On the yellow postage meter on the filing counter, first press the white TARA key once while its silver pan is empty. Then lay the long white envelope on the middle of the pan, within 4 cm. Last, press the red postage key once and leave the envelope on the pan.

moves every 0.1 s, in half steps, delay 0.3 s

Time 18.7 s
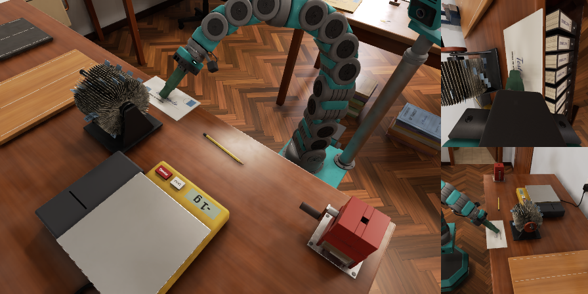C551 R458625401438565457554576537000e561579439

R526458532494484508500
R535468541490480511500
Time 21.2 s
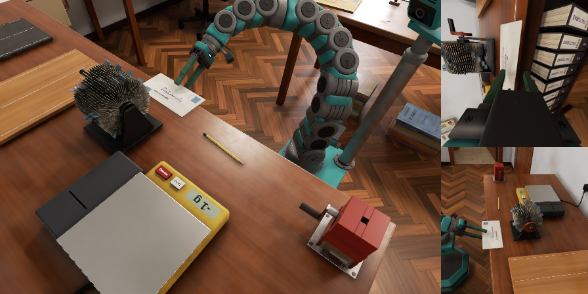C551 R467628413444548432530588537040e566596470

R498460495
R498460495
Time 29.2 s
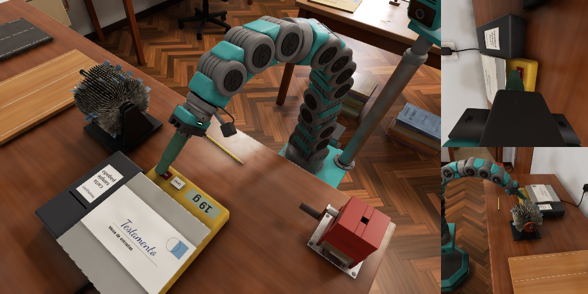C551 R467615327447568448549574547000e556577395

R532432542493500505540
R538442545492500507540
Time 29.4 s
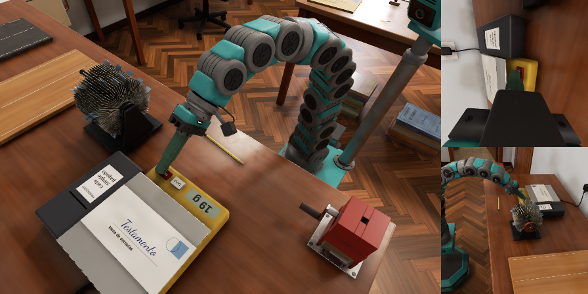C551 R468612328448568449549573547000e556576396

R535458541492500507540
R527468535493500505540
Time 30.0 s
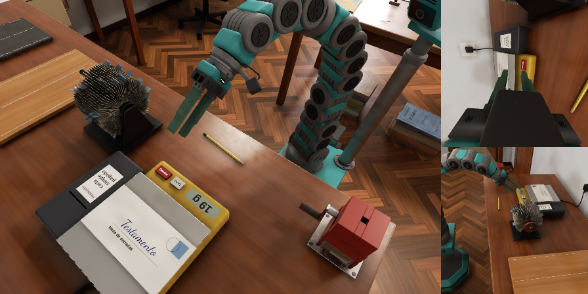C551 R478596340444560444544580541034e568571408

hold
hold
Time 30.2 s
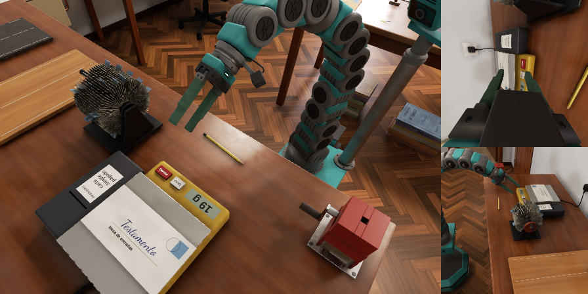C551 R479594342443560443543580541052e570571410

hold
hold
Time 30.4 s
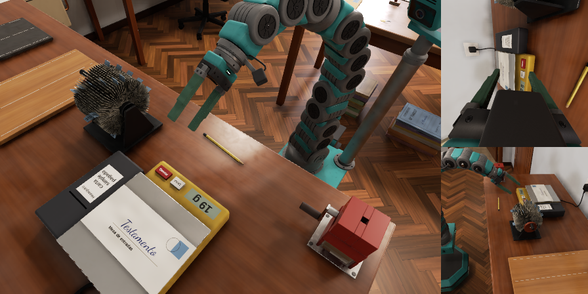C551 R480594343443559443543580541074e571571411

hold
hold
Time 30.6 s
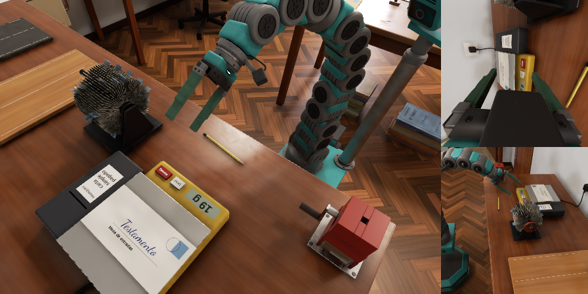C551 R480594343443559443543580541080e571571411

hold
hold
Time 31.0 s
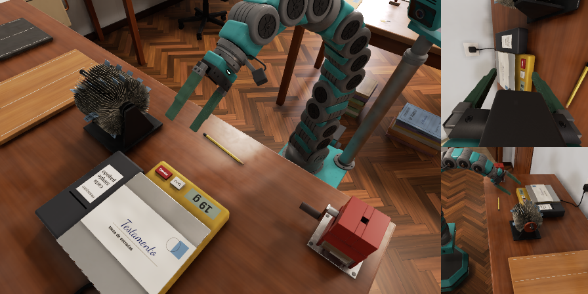C551 R480594343443559443543580541080e571571410

hold
hold
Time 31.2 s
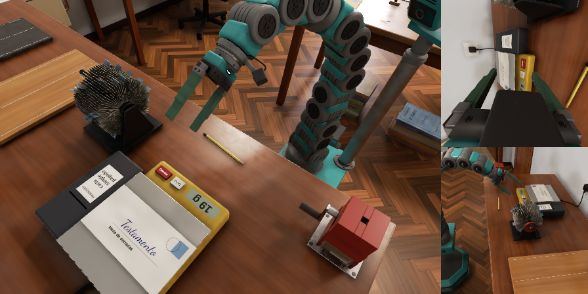C551 R480594343443559443543580541080e571571410

done
